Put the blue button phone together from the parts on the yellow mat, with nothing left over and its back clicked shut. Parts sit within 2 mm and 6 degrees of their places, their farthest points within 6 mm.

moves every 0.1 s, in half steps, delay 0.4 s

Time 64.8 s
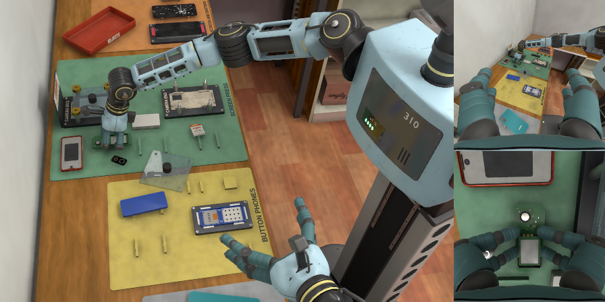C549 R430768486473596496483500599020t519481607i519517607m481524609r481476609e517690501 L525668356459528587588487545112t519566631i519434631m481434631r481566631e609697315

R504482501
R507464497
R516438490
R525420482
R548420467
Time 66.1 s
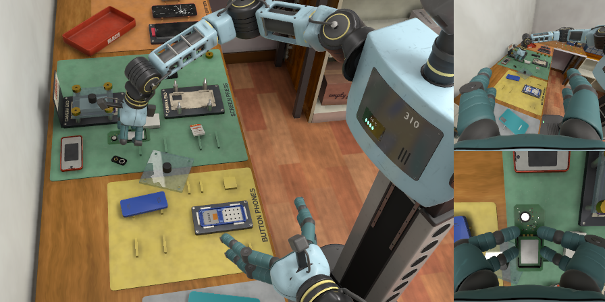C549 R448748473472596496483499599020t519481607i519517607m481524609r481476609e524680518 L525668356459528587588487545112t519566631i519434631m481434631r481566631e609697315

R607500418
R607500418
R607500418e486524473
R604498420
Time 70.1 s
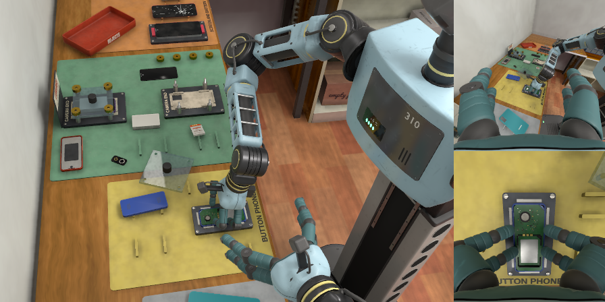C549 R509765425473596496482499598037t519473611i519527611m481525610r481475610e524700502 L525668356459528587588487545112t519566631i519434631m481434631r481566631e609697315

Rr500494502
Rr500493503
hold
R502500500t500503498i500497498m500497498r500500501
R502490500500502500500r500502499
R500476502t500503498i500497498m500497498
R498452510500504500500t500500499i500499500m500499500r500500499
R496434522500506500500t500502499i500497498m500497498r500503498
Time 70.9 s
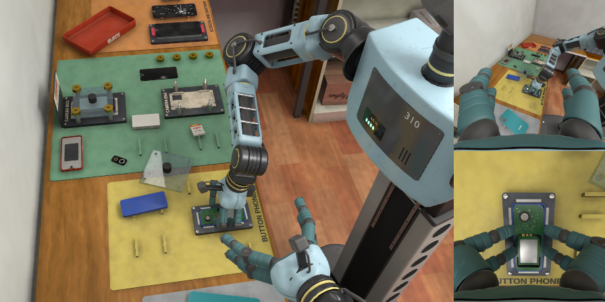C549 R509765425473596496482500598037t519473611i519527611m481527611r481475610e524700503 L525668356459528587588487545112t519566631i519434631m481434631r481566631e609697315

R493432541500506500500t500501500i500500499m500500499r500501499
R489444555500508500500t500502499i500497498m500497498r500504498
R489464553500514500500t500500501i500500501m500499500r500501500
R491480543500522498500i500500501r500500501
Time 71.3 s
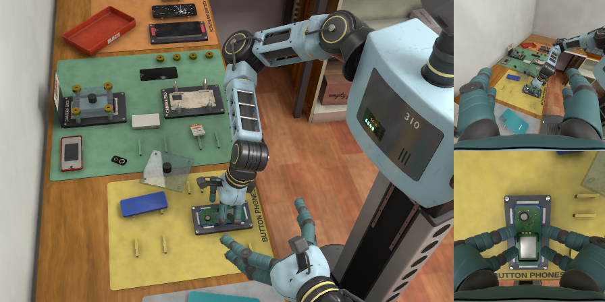C549 R508760426473596496484500599032t519476609i519524609m481524610r481476610e523698504 L525668355459528587588487545112t519566631i519434631m481434631r481566631e609697315

R495492534501532496500t500500501m500500501r500499501
R493496531501538496500
R493498541501540496500
R489500555500540498500
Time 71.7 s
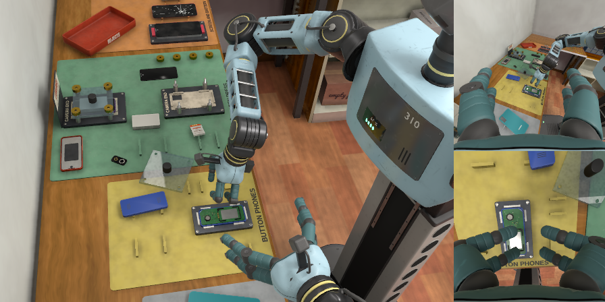C549 R507751434473596497491500600029t519477609i519523609m481522608r481478608e523691511 L525668356459528587588487545112t519566631i519434631m481434631r481566631e609697315

R483500578500544498500
R480500600501550496500
R475500614499554496500
R474498619499556496500
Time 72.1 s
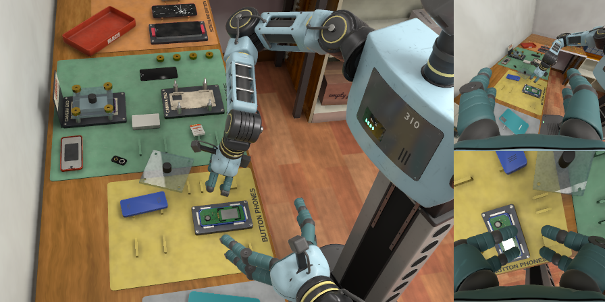C549 R505750441475597503514500599029t519477609i519523609m481523609r481478609e525689515 L525668355459528587588487545112t519566631i519434631m481434631r481566631e609697315

R474498619499558496500
R474498619499558496500
R475498616498556498500
R476498608498552498500
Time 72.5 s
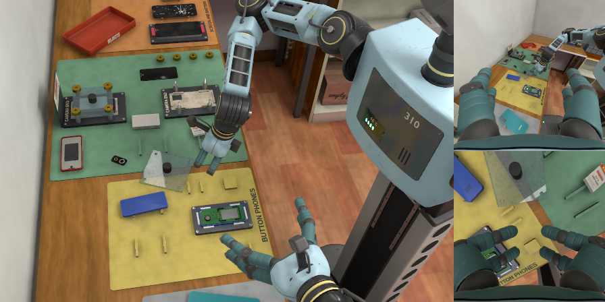C549 R501750459479597509544501590029t519477609i519523609m481523609r481478609e530680525 L525668356459528587588487545112t519566631i519434631m481434631r481566631e609697315

R482498588498546498500
R487500565498542498500
R493500545498542498500
R494500536498542500500
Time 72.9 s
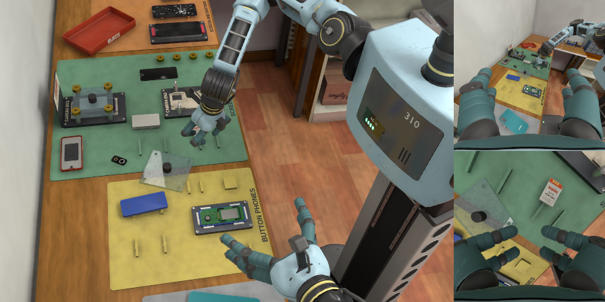C549 R496750481486598514573501569029t519477609i519523609m481523609r481478609e537666533 L525668356459528587588487545112t519566631i519434631m481434631r481566631e609697315

R494502538498534500500
R491510543498524500500
R490526551498516500500
R489542555500512500500
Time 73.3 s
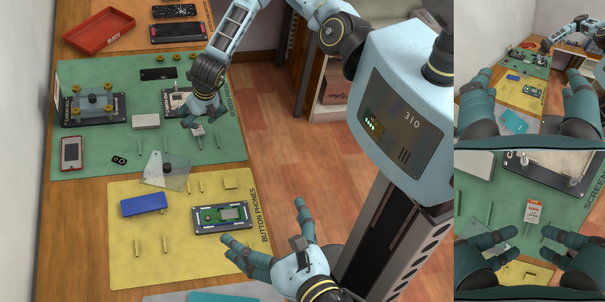C549 R494750493492598516589500546029t519477609i519523609m481523609r481478609e541659536 L525668356459528587588487545112t519566631i519434631m481434631r481566631e609697315

R493548541500508500500
R498544522500506500500
R501526506
R504512501
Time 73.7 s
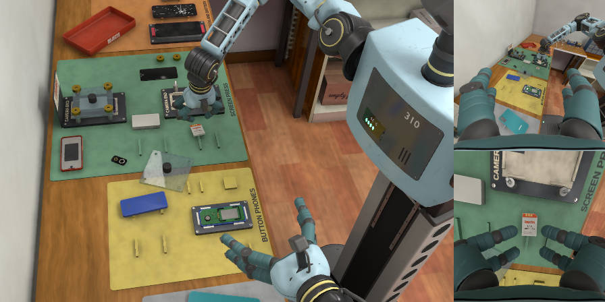C549 R492753501495599515595500532029t519477609i519523609m481523609r481478609e542657536 L525668356459528587588487545112t519566631i519434631m481434631r481566631e609697315

hold
hold
hold
hold
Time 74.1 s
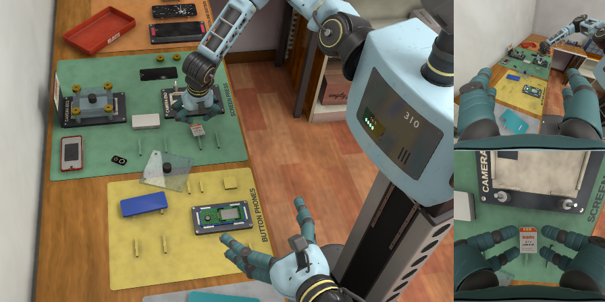C549 R491761505496599515596500529029t519477609i519523609m481523609r481478609e541660536 L525668356459528587588487545112t519566631i519434631m481434631r481566631e609697315

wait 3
R502498498
hold
hold
R500506500500502502500
R500516502
R499526504502502502500
R499530504502502502500
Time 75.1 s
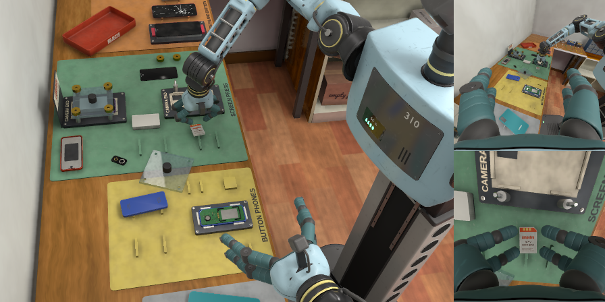C549 R491761505495599515596500529029t519477609i519523609m481523609r481478609e541660536 L525668356459528587588487545112t519566631i519434631m481434631r481566631e609697315

R500528500
R502522498500500502500t500505500i500495500m500495500r500505500
R503512496
R502506498t500505500i500495500m500495500r500505500
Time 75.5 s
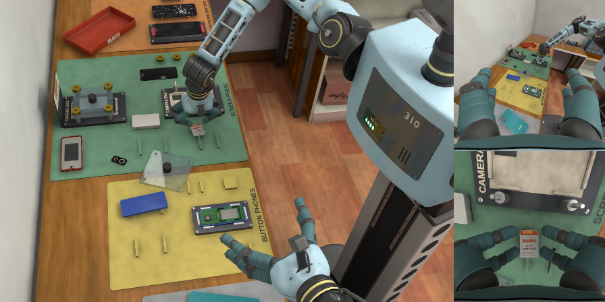C549 R491764505495599516596501527029t519477609i519523609m481523609r481478609e540661535 L525668356459528587588487545112t519566631i519434631m481434631r481566631e609697315

Rm500498500r500502500
Rt500501498i500498498m500497498r500503498
Rt500502497i500496497m500495496r500505496
Rt500502498
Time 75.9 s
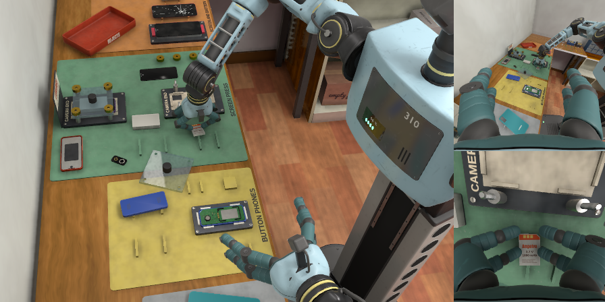C549 R491768505494599516596502527021t519482609i519519609m481519609r481481609e539664535 L525668356459528587588487545112t519566631i519434631m481434631r481566631e609697315

Rm500494497
hold
hold
R502498500
R502494500
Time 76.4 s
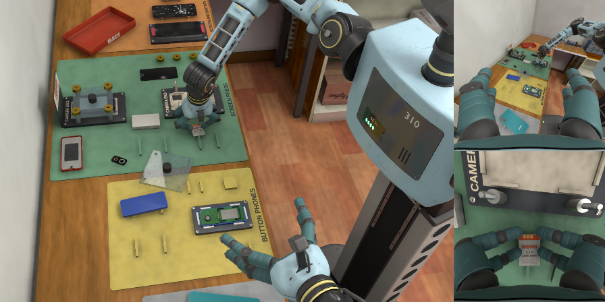C549 R491768505494599516596502527015t519484607i519515607m481519609r481481609e539665535 L525668356459528587588487545112t519566631i519434631m481434631r481566631e609697315

R502488502
R502482502
R501482504
R502488502
R502494500
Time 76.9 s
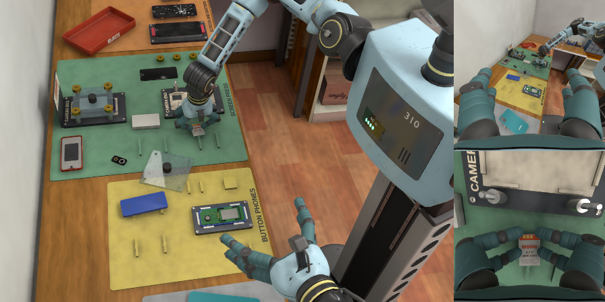C549 R491768505494599516596502527013t519485607i519514606m481519609r481481609e539664535 L525668356459528587588487545112t519566631i519434631m481434631r481566631e609697315

hold
hold
R504484499
R505468497
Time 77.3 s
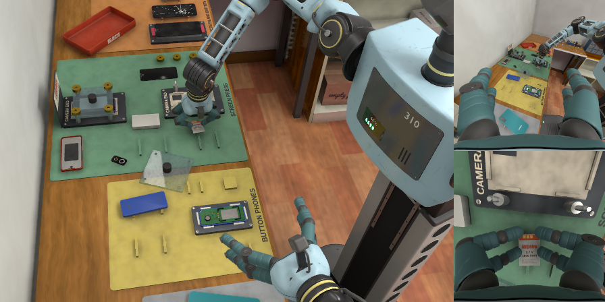C549 R490765506494599516596502527013t519485607i519514606m481519609r481481609e540662535 L525668356459528587588487545112t519566631i519434631m481434631r481566631e609697315

R506444487500496500500
R508430473502494500500
R511432455502494500500
R515448444502492500500
R515468448502484500500
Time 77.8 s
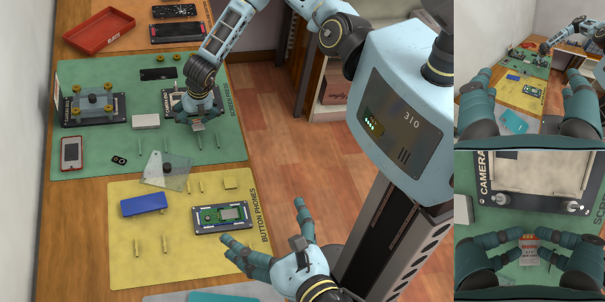C549 R491762505494599516596502527013t519485607i519514606m481519609r481481609e540661535 L525668356459528587588487545112t519566631i519434631m481434631r481566631e609697315

R511484459502476500500
R509494471504466501500
R511496471506462503500
R513498458506460503500
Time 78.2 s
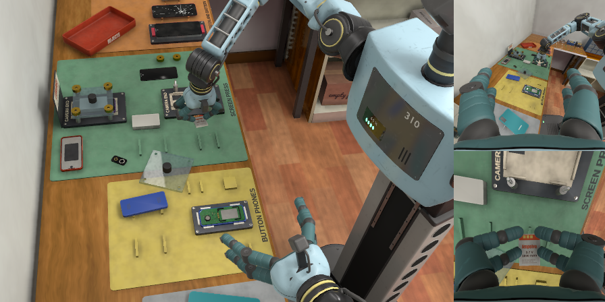C549 R492751497492598516595502532013t519485607i519514606m481519609r481481609e542657536 L525668356459528587588487545112t519566631i519434631m481434631r481566631e609697315

R518498436504460503500
R524498413506456503500
R527500395505450505500
R529498385505446507500
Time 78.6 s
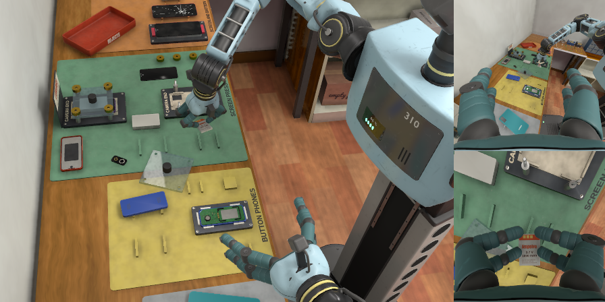C549 R494750491488598517586501551013t519485607i519514606m481519609r481481609e541658536 L525668356459528587588487545112t519566631i519434631m481434631r481566631e609697315

R531498383505444507500e459578455
R533498382505444507500e458580445
R531498382505442509500
R531500385503444509500
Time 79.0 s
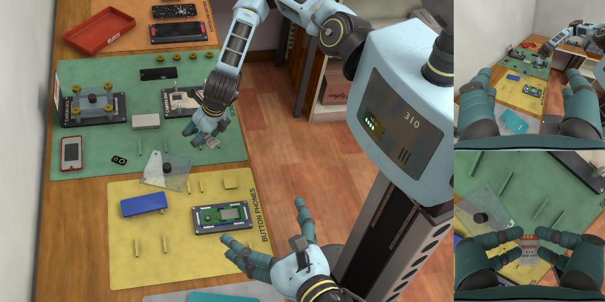C549 R497750475481597516568501574013t519485607i519514606m481519609r481481609e536667533 L525668356459528587588487545112t519566631i519434631m481434631r481566631e609697315

R528500393501448508500
R524500417501454506500
R518500440501460506500
R513500460499460506500
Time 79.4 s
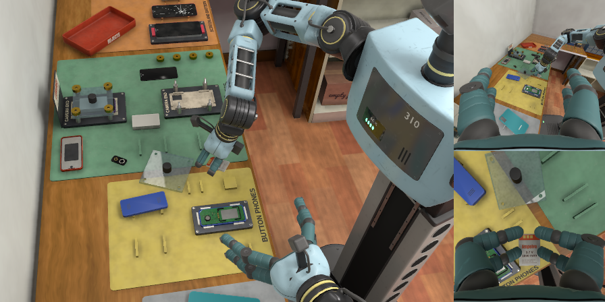C549 R503750453472595511537500593013t519485607i519514606m481519609r481481609e529682524 L525668356459528587588487545112t519566631i519434631m481434631r481566631e609697315

R511502467499460506500
R512504465499466504500
R513510456499476504500
R513526447500484502500
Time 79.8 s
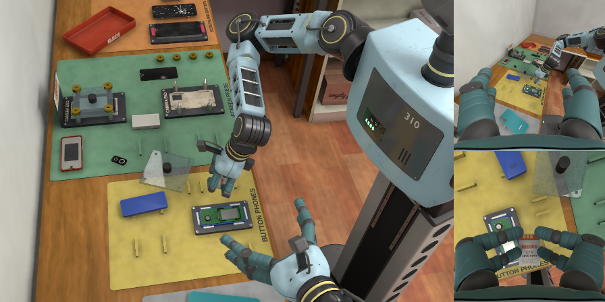C549 R506750438466594503509500600013t519485607i519514606m481519609r481481609e525691513 L525668355459528587588487545112t519566631i519434631m481434631r481566631e609697315

R515544446500488502500
R510550461500490502500
R507544481
R505526497498496502500
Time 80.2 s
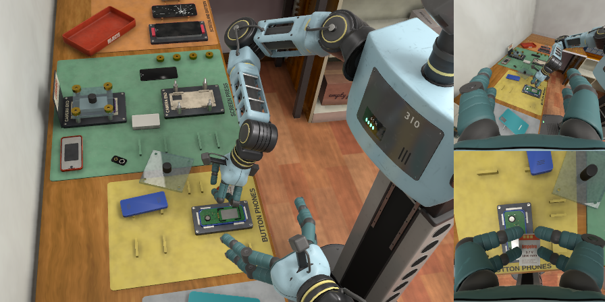C549 R508751431463593496490500599013t519485607i519514606m481519609r481481609e524694510 L525668356459528587588487545112t519566631i519434631m481434631r481566631e609697315

R504512503
hold
hold
hold
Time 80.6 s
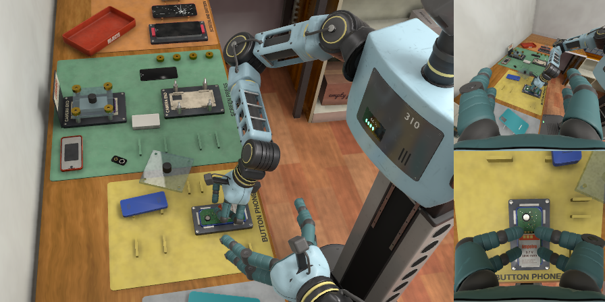C549 R509760424463593495484499599013t519485607i519514606m481519609r481481609e524699503 L525668355459528587588487545112t519566631i519434631m481434631r481566631e609697315

hold
hold
hold
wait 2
R502500502
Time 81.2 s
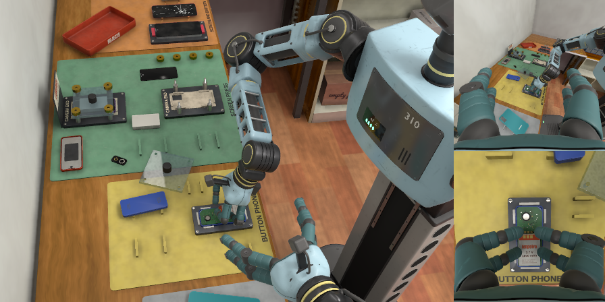C549 R509760425462592494484500599013t519485607i519514606m481519609r481481609e524700504 L525668356459528587588487545112t519566631i519434631m481434631r481566631e609697315

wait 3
R502506502t500499501i500501501m500495498r500505498
R504514503m500496498r500504498
R504516503500500502500i500502501
R504514501t500499500
R502510500m500497498r500503499
R502510500
R502512502
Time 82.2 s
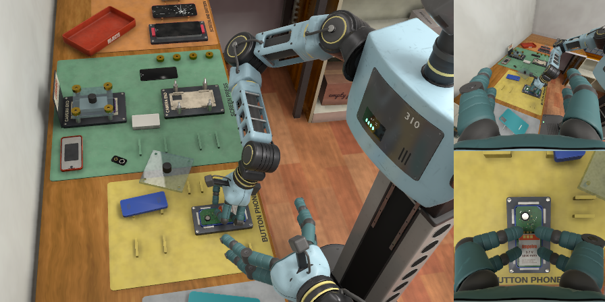C549 R509762425462592494484500599014t519485608i519515607m481519609r481481609e525700504 L525668355459528587588487545112t519566631i519434631m481434631r481566631e609697315

R502516502
R502518502
R504522503i500501500
R504522503
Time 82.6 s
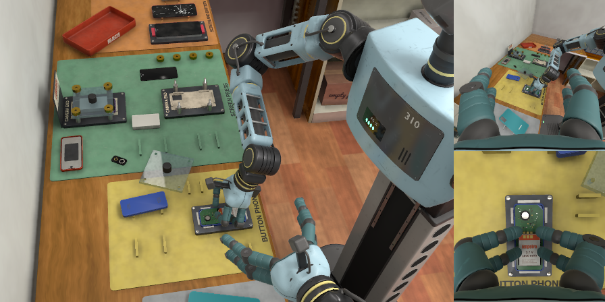C549 R509764425461592494484500599016t519484608i519516607m481519609r481481609e525701504 L525668356459528587588487545112t519566631i519434631m481434631r481566631e609697315

hold
R501512504
R501504504
R501498504
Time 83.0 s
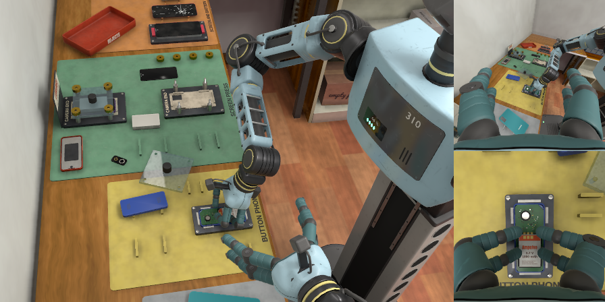C549 R509765425462592493483500599016t519484608i519516607m481520607r481481607e525701503 L525668356459528587588487545112t519566631i519434631m481434631r481566631e609697315

R501494504
R502494502
R502496502
Rt500499501i500501501m500498500r500502500
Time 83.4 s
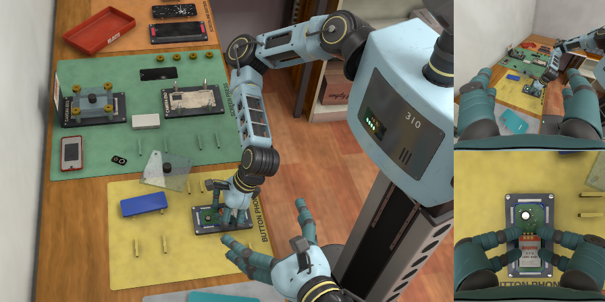C549 R509765425463593494483500599017t519484608i519517607m481520607r481481607e525701503 L525668355459528587588487545112t519566631i519434631m481434631r481566631e609697315

Rt500497501i500503501m500501500r500500499
Rt500495501i500504502m500502500r500498500
hold
hold
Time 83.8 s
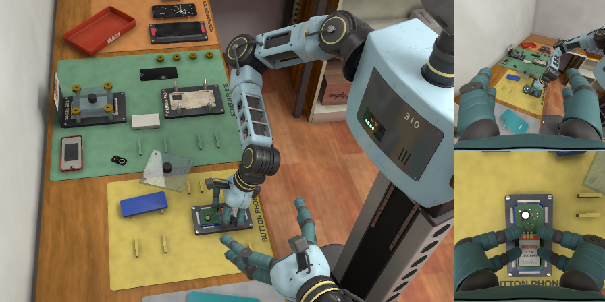C549 R509764425462592494484500599017t519484608i519517607m481519609r481481609e525701504 L525668355459528587588487545112t519566631i519434631m481434631r481566631e609697315

hold
hold
R498488502t500491505i500510505m500509505r500491505
R491478503
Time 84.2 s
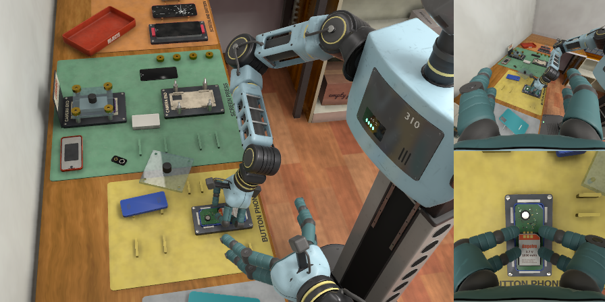C549 R510764425462592494484500599024t519479609i519520609m481521609r481480609e525701504 L525668355459528587588487545112t519566631i519434631m481434631r481566631e609697315

R467470505500498500500t500493504r500492504
R440472506m500504502
R409478510500494502500
R391486513499492504500
R382492515497490504500
